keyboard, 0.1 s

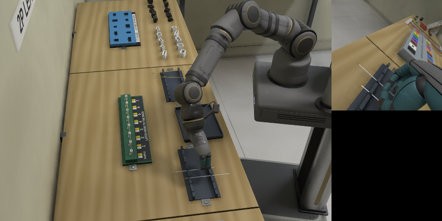R 112 812 751, 12 99 2, 15 0 -99, 0, tips 14 34 91, 16 44 92, 6 37 62. Base. Camera 1647, 0 63 78, 100 0 0

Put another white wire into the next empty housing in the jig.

> f12 w1 middle 0 0 -2
